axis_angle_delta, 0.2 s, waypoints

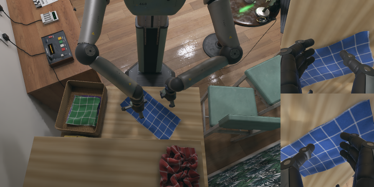R 516 -87 833, 3 0 -100, -91 -41 -3, 56, tips 0 -38 145, 23 36 147, 0 36 147, -23 37 147. L 444 102 834, 3 1 -100, 91 40 3, 56, tips 0 37 145, 23 -36 146, 0 -36 146, -23 -36 147. Base. Camera 874 -39 2008, -38 -3 -93, -1 100 -3

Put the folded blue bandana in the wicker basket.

right position: 1.9 0.5 -0.2; rotation: 0.00 0.01 1.00 9.0; gripper: 5.6; thumb: 0.0 0.0 0.0; index: 0.0 0.0 -0.1; middle: 0.0 0.0 0.0; ring: 0.0 0.0 0.0
left position: 0.0 -2.2 -0.2; rotation: -0.03 0.06 1.00 9.0; thumb: 0.0 0.0 0.0; index: 0.0 0.0 0.0; middle: 0.0 -0.1 0.1; ring: 0.0 0.0 0.0
base: 0.0 0.0 0.0
